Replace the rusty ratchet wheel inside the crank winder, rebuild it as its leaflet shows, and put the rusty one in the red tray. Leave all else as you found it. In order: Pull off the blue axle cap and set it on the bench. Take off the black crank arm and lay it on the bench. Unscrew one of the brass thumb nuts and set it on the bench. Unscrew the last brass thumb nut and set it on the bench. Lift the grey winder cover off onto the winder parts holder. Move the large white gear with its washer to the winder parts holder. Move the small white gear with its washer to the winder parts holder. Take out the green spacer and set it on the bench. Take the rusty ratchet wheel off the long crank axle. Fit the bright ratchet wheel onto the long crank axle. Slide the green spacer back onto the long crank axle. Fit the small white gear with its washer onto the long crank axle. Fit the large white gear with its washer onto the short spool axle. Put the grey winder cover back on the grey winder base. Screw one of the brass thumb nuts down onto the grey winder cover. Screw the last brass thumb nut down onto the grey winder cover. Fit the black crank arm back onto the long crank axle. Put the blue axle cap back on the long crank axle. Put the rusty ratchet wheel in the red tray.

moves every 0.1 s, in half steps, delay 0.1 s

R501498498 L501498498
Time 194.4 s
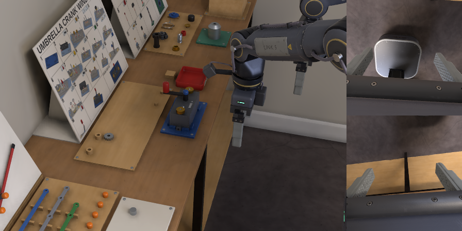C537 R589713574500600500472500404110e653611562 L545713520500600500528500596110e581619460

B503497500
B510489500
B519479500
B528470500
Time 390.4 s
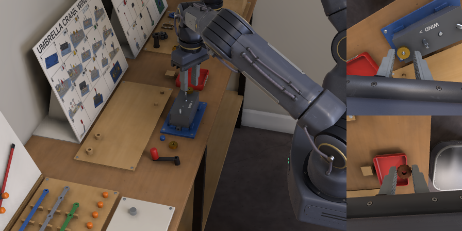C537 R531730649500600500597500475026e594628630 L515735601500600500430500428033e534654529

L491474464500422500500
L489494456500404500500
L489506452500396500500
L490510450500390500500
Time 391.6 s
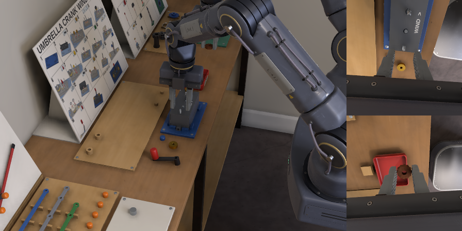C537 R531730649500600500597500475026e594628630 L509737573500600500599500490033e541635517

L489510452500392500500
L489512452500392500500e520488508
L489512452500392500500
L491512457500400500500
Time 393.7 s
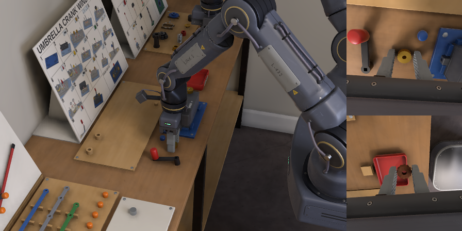C537 R531730649500600500597500475026e594628630 L504755555500600500525500597033e543637523

hold
L501498498500500500485
hold
hold
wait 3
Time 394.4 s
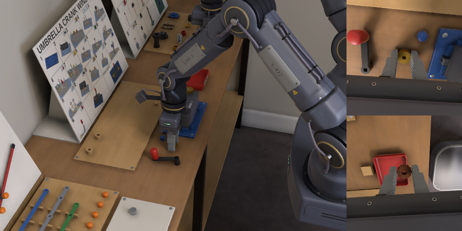C537 R531730649500600500597500475026e594628630 L504755555500600500525500597022e543637523

L501496498
L501486498500500500494
L503474499
L504452497
L502430496
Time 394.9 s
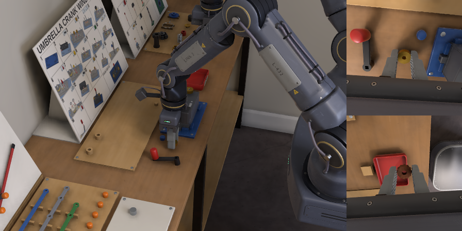C537 R531730649500600500597500475026e594628630 L504753555500600500525500597021e544635522

L500412500500496500500
L501410503500488500500
L504432506500466500500
L505458512500442500500
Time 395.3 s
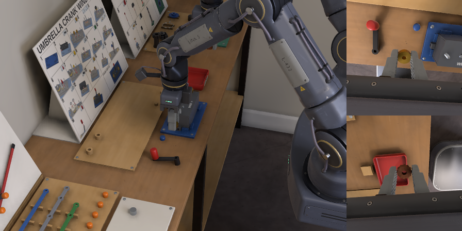C537 R531730649500600500597500475026e594628630 L504736556500600500521500598021e550627517

L505478521500418500500
L508490524500404500500
L508496524500400500500
L507496526500400500500
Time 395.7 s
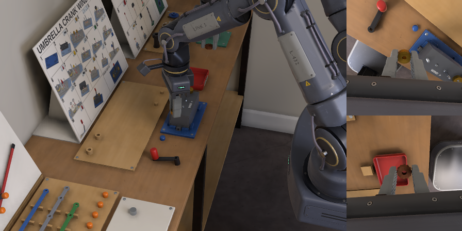C537 R531730649500600500597500475026e594628630 L505730560500600500464500593021e557625522

L508496524500400500500
L508496524499398502500
L508498524501400503500
L507496526502396501500
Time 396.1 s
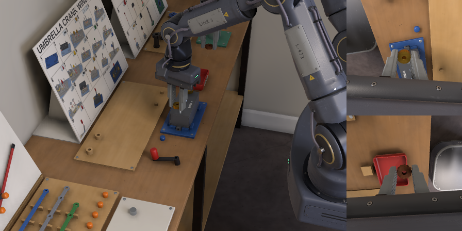C537 R531730649500600500597500475026e594628630 L507729566500600500410501543021e563628532

L506496523500398500500
L508496524500400500500
L508496524500402500500
L507496522500410500500
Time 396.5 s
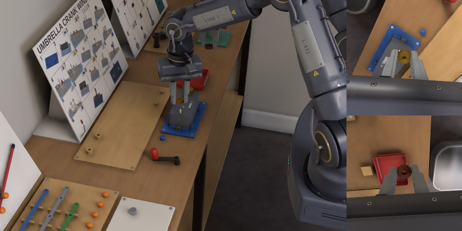C537 R531730649500600500597500475026e594628630 L508729572500600500405500468021e569632540

L504498513502436501500e519520528
L503498508502458501500e514514521
L503498504500480500500
hold
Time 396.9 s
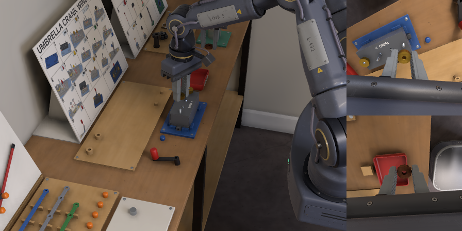C537 R531730649500600500597500475026e594628630 L509728576500600500433500426021e574636546

hold
hold
L502510496
L502524496
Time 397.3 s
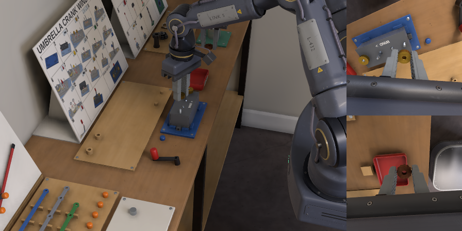C537 R531730649500600500597500475026e594628630 L509728576500600500435500424021e574636547

L502536496
L501540498
L502532496
L501520498
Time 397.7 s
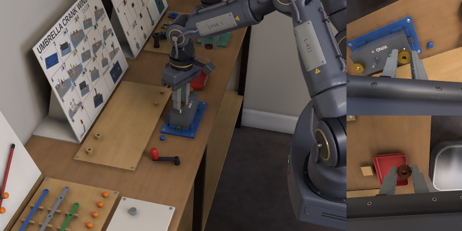C537 R531730649500600500597500475026e594628630 L509737576500600500435500424021e572639548

L501508498
hold
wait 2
L501500498
L501504498
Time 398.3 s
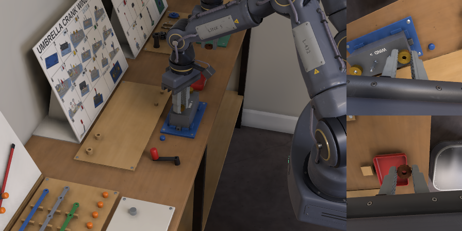C537 R531730649500600500597500475026e594628630 L509739576500600500435500424021e572640549

L501506498
L501504498500508500500
L501502498500548500500
L501500498500592500500
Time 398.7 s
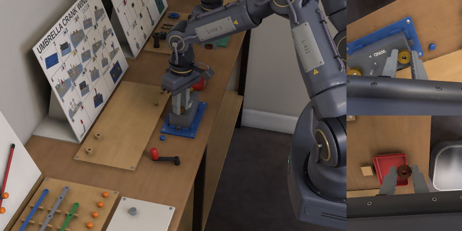C537 R531730649500600500597500475026e594628630 L509740576500600500429500429021e571641549

L501498498500612500500
L501498498500616500500
L501498498500616500500
L501498498501618498500
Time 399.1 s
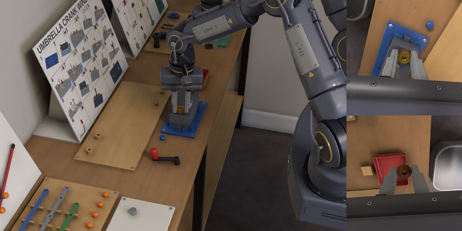C537 R531730649500600500597500475026e594628630 L509740576499600500400499505021e566637544

L501498498501616498500
L504498497500616500500
L504498497500616500500
L501498498501616498500
